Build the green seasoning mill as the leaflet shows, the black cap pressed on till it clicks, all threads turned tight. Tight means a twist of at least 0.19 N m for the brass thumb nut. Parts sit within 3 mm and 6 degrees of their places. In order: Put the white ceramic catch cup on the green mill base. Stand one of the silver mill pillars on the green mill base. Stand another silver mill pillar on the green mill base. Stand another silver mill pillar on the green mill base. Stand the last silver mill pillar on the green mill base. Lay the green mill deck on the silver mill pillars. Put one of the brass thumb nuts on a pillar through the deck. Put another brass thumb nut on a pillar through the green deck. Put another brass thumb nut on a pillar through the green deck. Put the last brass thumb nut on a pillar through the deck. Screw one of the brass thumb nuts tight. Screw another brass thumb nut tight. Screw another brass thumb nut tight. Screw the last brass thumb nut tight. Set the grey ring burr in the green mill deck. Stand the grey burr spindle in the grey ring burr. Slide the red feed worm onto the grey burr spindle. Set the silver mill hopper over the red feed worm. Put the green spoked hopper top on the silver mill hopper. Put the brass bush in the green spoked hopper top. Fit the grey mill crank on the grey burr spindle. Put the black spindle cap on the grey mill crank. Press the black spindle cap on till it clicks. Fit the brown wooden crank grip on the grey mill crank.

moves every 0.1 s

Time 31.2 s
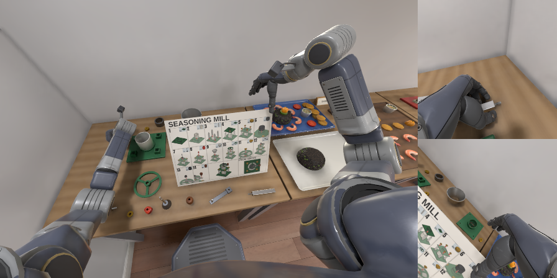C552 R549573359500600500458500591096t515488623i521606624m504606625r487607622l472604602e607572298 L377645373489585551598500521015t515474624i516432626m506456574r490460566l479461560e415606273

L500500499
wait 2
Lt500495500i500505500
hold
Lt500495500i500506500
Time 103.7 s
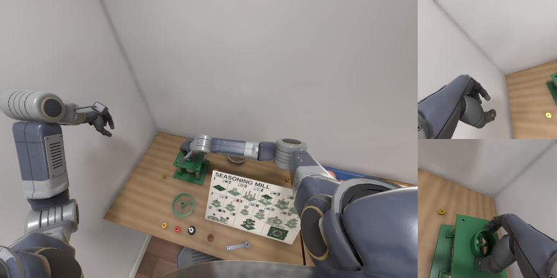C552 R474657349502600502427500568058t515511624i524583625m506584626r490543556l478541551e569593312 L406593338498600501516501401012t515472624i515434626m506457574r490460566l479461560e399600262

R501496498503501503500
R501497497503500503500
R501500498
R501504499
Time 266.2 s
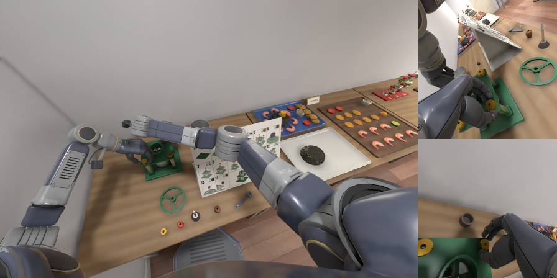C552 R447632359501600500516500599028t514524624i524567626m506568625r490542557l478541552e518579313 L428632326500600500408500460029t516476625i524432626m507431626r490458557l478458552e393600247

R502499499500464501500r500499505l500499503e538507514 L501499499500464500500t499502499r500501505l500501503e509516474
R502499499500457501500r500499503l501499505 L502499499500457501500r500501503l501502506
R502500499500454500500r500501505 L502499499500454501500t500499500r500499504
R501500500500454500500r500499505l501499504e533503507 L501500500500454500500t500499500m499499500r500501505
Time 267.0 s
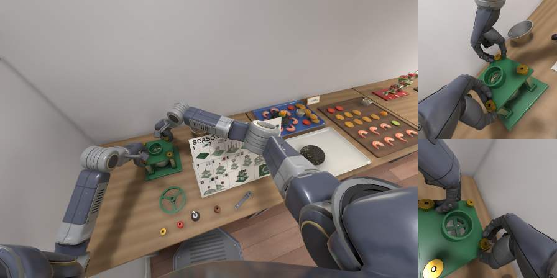C551 R447631359501600500413501550030t515524624i524569626m506569625r490540565l479539559e543581321 L427631327500600500505500400030t515476624i523430626m506431626r490460566l478461559e410616234

R501499499500462501500 L501500498500461501500
R501499500500462500500 L500500499500462501500
R500499499500471500500 L500499500500472501500
R500499498500486501500 L500500500500487500500
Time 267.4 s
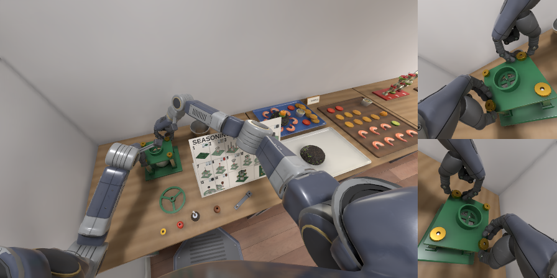C552 R446631359501600499400501498030t515524624i524569626m506569625r490540566l478539560e537580320 L427631327500600500556500417030t515476624i523430626m506431625r490460566l478461559e417619241

hold
hold
hold
L501499499500500501500
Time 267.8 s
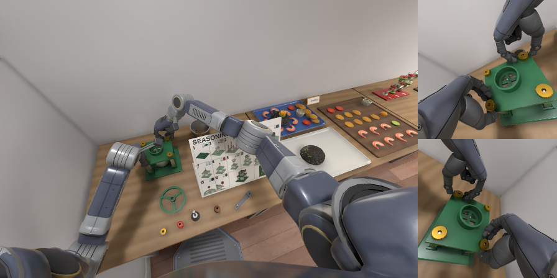C551 R446631359500600500400500497030t515524624i524569626m506569625r490540566l478539560e537580320 L427631327500600500557500418030t515476624i523430626m506431625r490460566l478461559e417619242

Rt500505500i500493500m500495500 Lt500495500i500506500m500505500e496497501
hold
R500500499i500493500m500495500 L500500498t500495500i500506500m500505500
Rt500501500i500493499m500494500 L500500498500501500500t500501500i500506500m500506500
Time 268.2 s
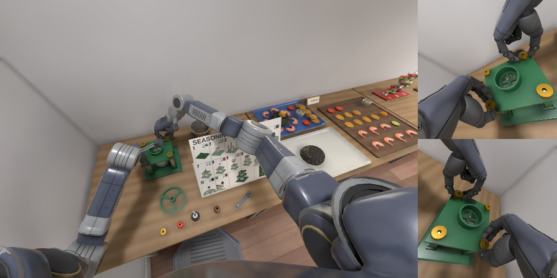C551 R446632359500600499400500497021t515527624i524563626m506564626r490540566l478539560e536580320 L427632326499600500557500418021t515472625i523436626m506436626r490460566l478461559e416619241

R501500499501501500500t500499500i500498499m500495500 L500500499i500506500
Rm500494500 Lt500499500i500502500m500501500
R502500499500502500500t500503499i499498499m500499499 L501500499500502500500t500491498i500502498m500501498r500500499
R502500499500509500500t501510498i499494499m500498498r500500499l501500499e508500501 L502500498500509500500t501484496i499504498m500503498r500500497l501500497
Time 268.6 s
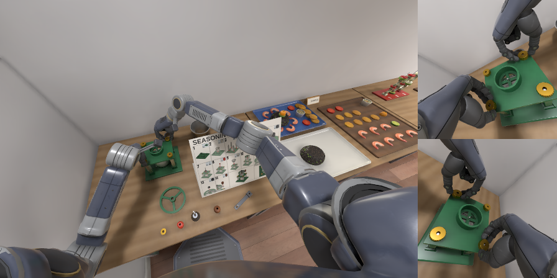C552 R446632359500600500400500501020t515526624i524561625m506561626r490540566l478539560e537581320 L427632326499600500554500416019t515472624i524438625m506438625r490460565l478461559e416619241

R502500499500518500500t501514497i499492499m500496498r500500497l501500497 L501500498500517500500t501482495i499507497m500506497
R501500498500528500500i499493498m500495498e513510498 L501499499500528500500r500500497
R501500498500535500500m500494498r500500497e507521491 L501499500500537500500i499509498m500507498r500500497l501499498
R500500499500540501500t503512497i498493497m499493497r500500497l501500497e497529484 L501499500500541499500l501499498
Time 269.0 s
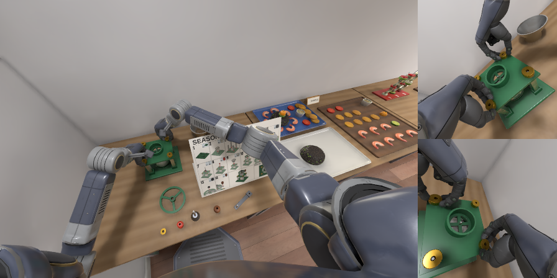C551 R446632359500600500407500537018t513528624i524560626m507561626r490540563l479539557e542585319 L427632327499600500519500402018t516471624i524438625m506438625r490460562l479461556e412618235

R501500499500543500500t504514497i498492498m499492497e488525484 L501500499500542499500r500500497l500500498
R501500499500545500500t504516495i498492497r500500497 L501500499500544500500r500500497l500500498
R501500499500547500500i499491497r500500497l500500498 L501500499500547500500
R501500499500548500500l500500498 L501500499500548500500i498508497m500506497r500499498l500499498
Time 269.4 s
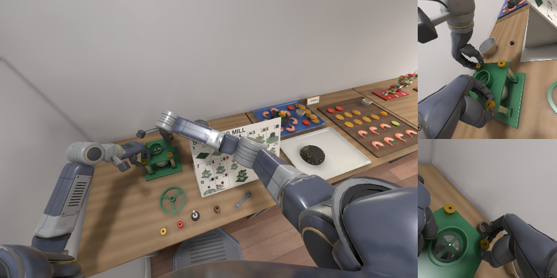C551 R446632360499600500458500591017t514528624i524560625m506561625r490540559l479539554e535592314 L427632327499600500446499416017t516471624i524438626m506438625r490460559l479460553e400609235

R501499499500549499500t504516496r500501498 L501500499500548499500
R501499498500538499500l500501498 L501499499500537499500
R500499498500519499500 L502499499500518500500r499499498l500499499
R501499498500505500500r499501499
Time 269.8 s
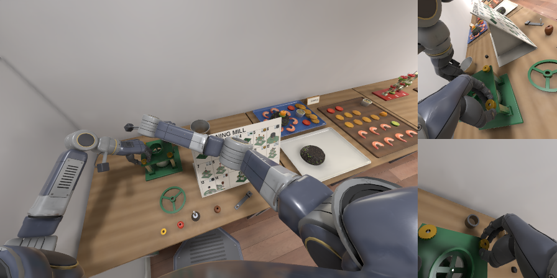C551 R447632359500600500501500600017t514528624i525560625m506561625r491541558l479540552e523589311 L427632326500600500416500446017t516471624i523438625m506439625r490459557l478459552e394602242

L503499499500501500500
Rt504511497i498493498m500495497r499501499l500501499 L502499499r500498499
Rr500501499
hold
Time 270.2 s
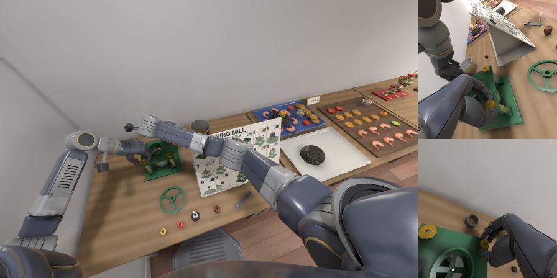C551 R447632359500600500500500600018t515528624i524560626m506561625r490542556l478541551e523589311 L427632326500600500416500446017t516471624i523438625m506439625r490457556l478458551e393602242

Rm500494498r500502499l500501500
hold
Rt503513497 L502498499
Rt503514496i498491497m500493497
Rt504516496i498490497m500492497
hold
Re499495503
Re501489507
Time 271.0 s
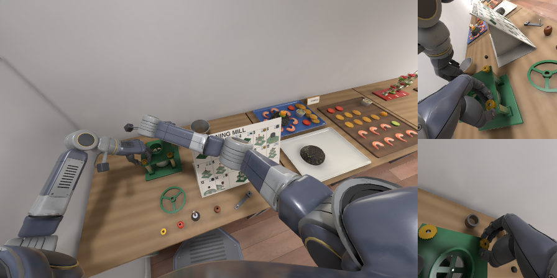C551 R447632359500600500500500600017t515528624i524560626m506561625r490543556l478542551e523589311 L427632326500600500416500446018t516471624i523438625m506439625r490457556l478458551e393602242

Re502485510
Re502484510
Rt504513496i498492497m499493497e501483510 Lt499484495m500505498l500500499
Rt503511497m499494497e500482509
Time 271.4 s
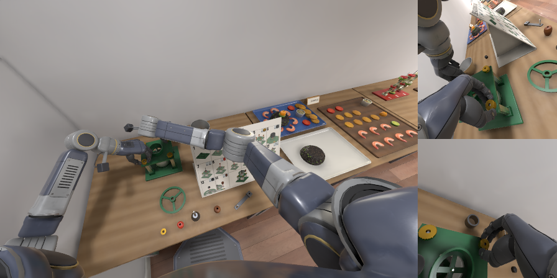C551 R447632359500600500500500600017t515528624i524560626m506561625r490543556l478542551e525582315 L427632326500600500416500446018t516471624i523438625m506439625r490457556l478458551e393602242

hold
Ri499493498m500495498
hold
Rt503512497
hold
Rt503511498
Rt502506499i499496499m500497499 Lt500492498i500504499m500503499
Rt500500499i500499500m500499500 Lt499500500i500501500m500501500
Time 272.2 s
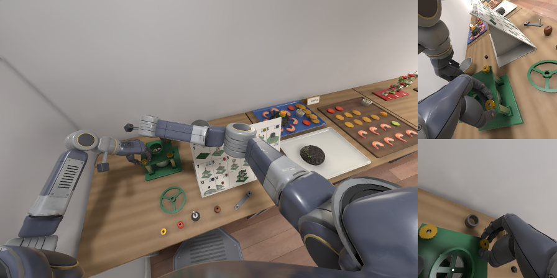C551 R447632359500600500500500600018t515528624i524561626m506561625r490543556l478542551e525580317 L428632326500600500416500446018t516471624i524438626m506438625r490457556l478458550e394602242

Rt500498500i500502500m500502500 Lt500502500i500498500m500498500
Rt500497500i500503500m500503500 Lt500502500i499497500m500497500
R501498498500495500500t500497500i500504500m500504500e503497503 L501499499500495501500t500503500i500496500m500496500
R501498499500488500500t500496500i500508500m500507500r500499502l500499501e511498505 L501499499500488501500t500504500i500494500m500494500r500501502l500501501
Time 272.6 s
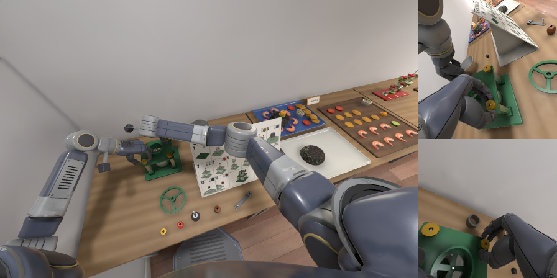C551 R447632359500600500497500600024t515525624i524564626m506564626r490543556l478542551e526579317 L428632326500600500417500444024t516474624i523435626m506435625r490457556l478458550e394602242

R502499500500476500500t500499500i500506500m500506500r500496504l501498505 L501499499500476500500t500502500r500504504l501502505
R503500499500463500500i500504499r500499505l500499503 L501500499500463500500r500501505l501501504
R502499499500456500500r500499503l501498505e534503507 L502500499500455500500r500501503l501502504e519519482
R502499499500454500500r500501504l501499504 L502499499500454500500m500498501r500499505l500501504
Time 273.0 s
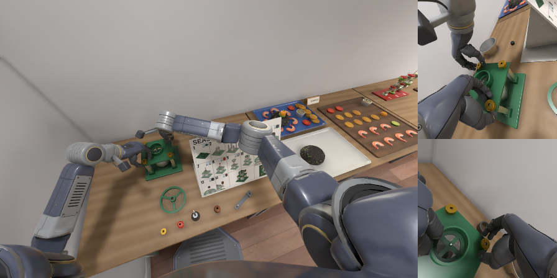C551 R446632359501600500442501582031t515524624i524570625m506570626r490541561l478540556e538580320 L428632326500600500463500407030t515476624i524431626m506431625r490459561l479461555e400609234

R501499500500455501500l501499504e521496505 L501499500500456500500m500499500l500501504
R501499500500459501500r500501503l500500502 L500499500500459501500l500499503
R501499500500463501500r500500502l500500502 L500499499500462501500r500500502l501500502
R501499500500464501500 L500500499500463501500
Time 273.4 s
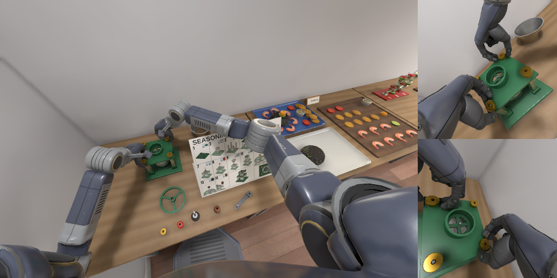C551 R446632359500600500406500535031t515524624i524570625m506570626r490541564l478539559e543580321 L427631326500600500522500402031t515476624i524431626m506430625r490459565l479461559e410617234

R501499499500463500500r500499501 L500500499500463501500r500501501
R501499499500467500500r500499501 L500499499500468500500r500501501e508502521
R500499498500481500500 L500500499500482500500
L500500499500494501500
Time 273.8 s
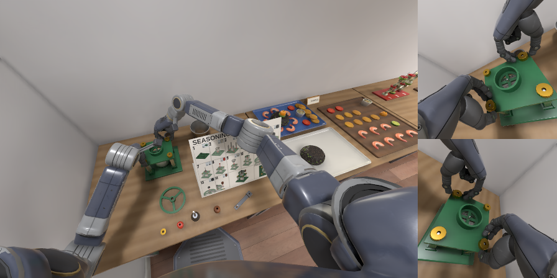C552 R446632359500600500400500498031t515524624i524570625m506570626r490540566l479539560e537579320 L427632326500600500556500417031t515476624i524431626m506430625r490460566l479461560e415619241

hold
hold
hold
hold
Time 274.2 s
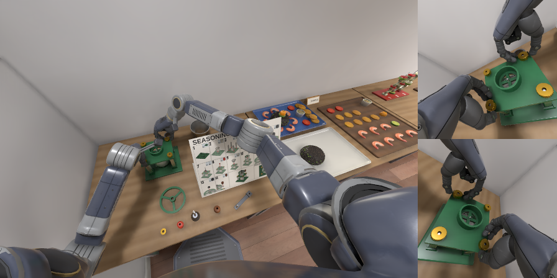C551 R446632359501600500400501498031t515524624i524570625m506570626r490540566l479539560e537579321 L427631326499600500556500417031t515476624i524431626m506430625r490460566l479461560e415619241

Le504502501
Le513506500
Le517508500
hold
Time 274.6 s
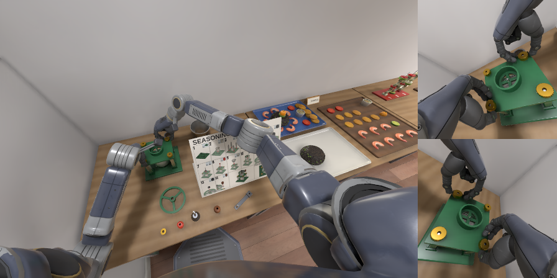C551 R446632359501600500400501498031t515524624i524570625m506570626r490540566l479539560e537579321 L427631326500600500556500417031t515476624i524431626m506430625r490460566l479461560e420621241

hold
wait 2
Rt500505500i500496500m500494499 Lt500495500i500506500m500505500
R501499499500500501500 L501500499
Ri500496500m500495500 L500500499500501499500t499495500i500506500
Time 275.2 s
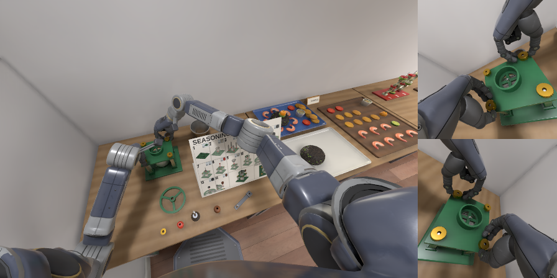C551 R446632359500600500400500498025t515527624i524567625m506566625r490540566l479539560e537579321 L427631326499600500556500417024t516473625i524435626m506434625r490460566l479461560e420621241

R501500499t500499500i500496500m500496500 L500500499t499498500i500506500m500505500
Rt500499500i500496500m500496500 Lt500501500i500506500m500505500
R500500499501502500500i500496500m500495500 L500500499500501500500i500501499m500505500
R501499499501508500500i500496500m500495500 L501500499500508500500t500495499i500503499m500500499
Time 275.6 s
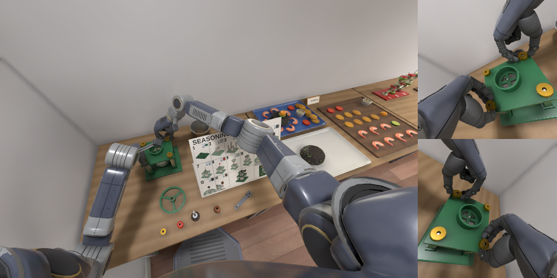C552 R446632359500600500400500499021t515526624i524563625m506562625r490540566l479539560e537579321 L427632327500600500555500417020t515474625i524439626m506438626r490460566l479461560e420621241

R502499499500516500500i500496500m500501500e512499502 L501500499500517500500t500488497i499505498m500502498r500500498l500499498
R502500499500526500500i500495500e513503501 L502500498500526500500t501482495i499508498m500504498r500500497l500500497
R501499499500534500500t501506499i499499500m500497499e509514495 L501500499501534500500t501482495i498509497m500506498l501500497
R501499499500539501500t501512498i499497499m500493498r500500498l500500498e501524489 L501499499501539500500r500500497l501500497
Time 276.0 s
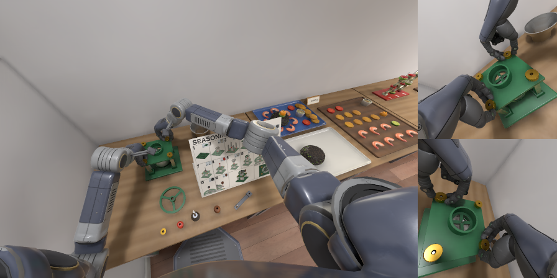C551 R446632359500600500406500535020t514526624i524560626m506562625r490540566l479539560e542582320 L427632327500600500521500402017t516471624i524439626m506438625r490460563l479461557e418621235

R501500500500542500500t502516496i498495498m500491497r500500497l501500497e490526485 L501499499500542500500t500484496r500500497
R501500500500544500500m500491496 L501500499500544500500l500500498
R501499500500546500500t502515496i498493497m500490496r500500497l501501497 L500500499500545500500r500500497l500500498
R501499500500547500500r500500497 L501499499500545500500
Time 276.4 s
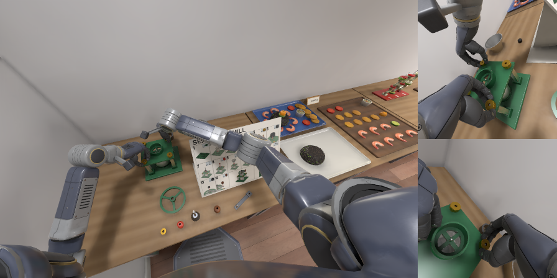C551 R446632359499600500447500585017t515528624i524560625m506561626r490540562l479539557e537590315 L427632327500600500457499410017t516471624i524439626m506438625r490460560l479461554e406614235

R501499500500546500500t501515496l500500498 L501499500500546499500r500499497l500499498
R501499499500546500500i499494498r500500497l500500498 L501500499500546499500
R501499499500546499500 L501500499500546500500
R501499498500536499500r500501497l500501498 L502499500501536500500r499499498l500499499
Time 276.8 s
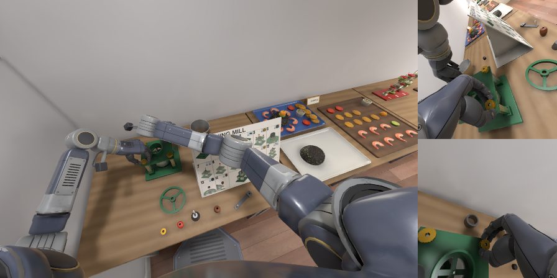C551 R446632360499600500513500599017t515528624i524560625m507561626r490540559l479540554e520586311 L427632326500600500410500457017t516471625i524438626m506438625r490459558l479460552e396604246

R501499498500518500500 L502499500500518500500
hold
Rr500501499l500501498 L502499499i499510497r500498499l500499499
Rt501510498i499496499m499492497
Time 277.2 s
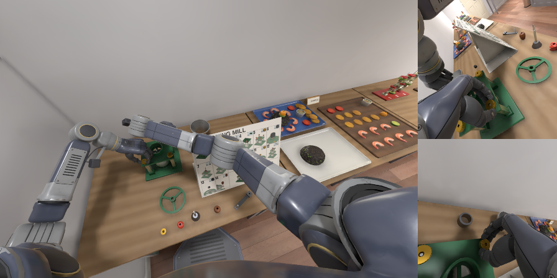C551 R447632359499600500529500596017t514528624i524560625m507561626r490541557l478541552e515584309 L427632326500600500404500472017t516471625i524439626m506438625r490458556l478459551e395601250

Rr499501499e499493504
Rr499501499e500488507
Rt502512497i499495498m500491496e501488507
Rt502510497i499496498r500501499e500488506
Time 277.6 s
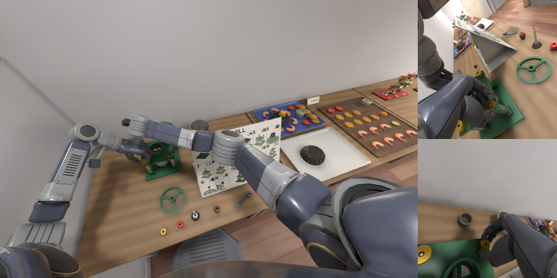C551 R446632359499600500528500596017t514528625i524560625m506561626r490542556l478542551e516581311 L427632326500600500404500472017t516471625i525439626m506438625r490457556l478458551e395601250

hold
R501499499500500500500t501510497m500492497
Rt501512497i499495499m500491497
Rt501513496m500491496
Rt501512497
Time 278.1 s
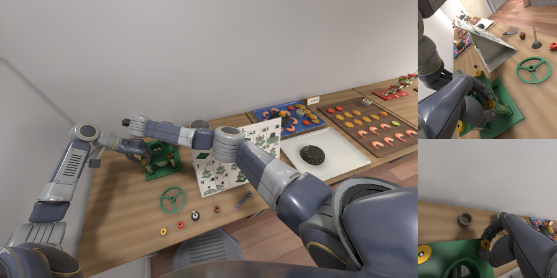C551 R447632359500600500528500596017t515528624i524560625m507561626r490543556l478542551e516579312 L427632326500600500404500472017t516471625i525439626m506438625r490457556l478458551e395601250

Rt501511497m499491496
Rt500506499i500498499m499495498 Lt500491498i499505499m500503499
R502498498t500501500i500499500m500499500 L501499499501500500500t500499500i500501500m500501500
Rt500499500i500502500m501501500 Lt500501500i500499500m500499500
Rt500497500i500503500m501503500 Lt500502500i500497500m500497500
R502498499500496500500t500496500i500504500m500504500 L501499499500496500500t500503500i500496500m500496500
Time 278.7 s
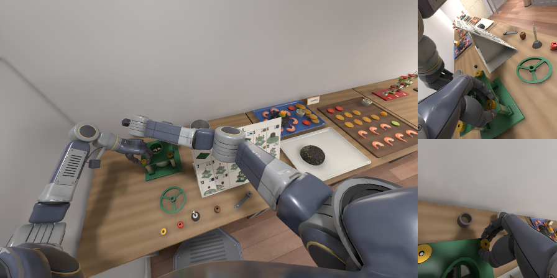C551 R447632359500600500528500596021t515527624i524562625m507563626r490543556l478542551e516579312 L427632326500600500404500472021t516473625i525437626m507437625r490457556l478458551e395602249

R502499499500488500500t500495500i500507500m500507500r500499502l500499501 L502499499500488500500t500505500i500492500m500494500r500501502l500501501
R502500499500478500500t500499500m500506499r500498504l500499504e523504510 L502499499500478500500t499503500i499494500r500502504l500502504
R502499499500466500500m500503499l500499503 L502499499500466500500i499497499r500503505l501503504
R502499499500457500500r500499506l501499505 L501499499500457501500r500501506l501501505e517520473
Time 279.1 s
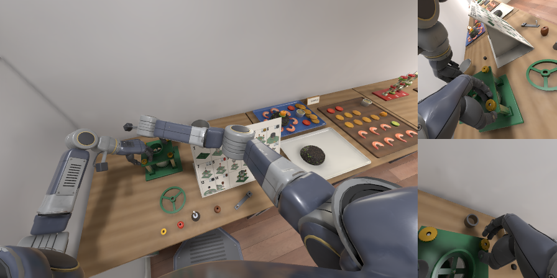C552 R447632359500600500504500600031t515523624i524569625m507570626r490541558l478540553e526581316 L428632327500600500414500449031t515476625i524430626m507431625r490458558l478460553e399607242

R502499499500454500500 L501499499500454501500
R501499500500455500500r500500504l500500503e534502507 L501500500500455500500r500500504l500500503
R501500500500456501500r500500502l500500502 L501500500500456500500
R501499500499457501500r500500502l500500502e519496505 L501500500500457500500r500500502l500500502
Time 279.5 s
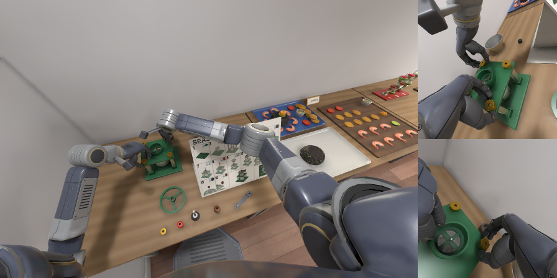C551 R447632359500600500434500575030t515524624i524569625m507570625r490541564l478540557e541583320 L427632327500600500473500404031t515477625i524431625m507431625r490460564l478461558e410616234

R501499499499459501500r500500502 L501499499500459500500r500500502
R501498500500461501500 L501499498500461500500
R501499500500462500500 L500500499500461501500
R501499499501462500500l501499501 L500500499499462501500e506501519
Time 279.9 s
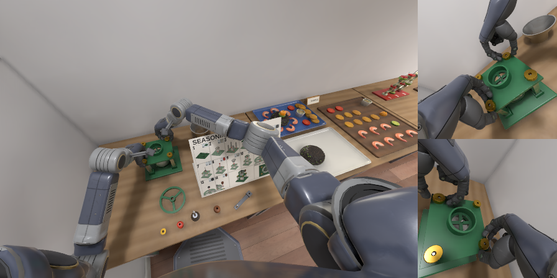C551 R447632359501600499403501525030t515524624i524569625m507570625r490541566l478540559e541582321 L427631327500600501533500405031t515477625i524431625m507431625r490460566l478461559e420621236

R500499498501470501500 L500499499500471500500
R500499498500485501500 L499499500500485501500
L500500499500496501500
R501499499
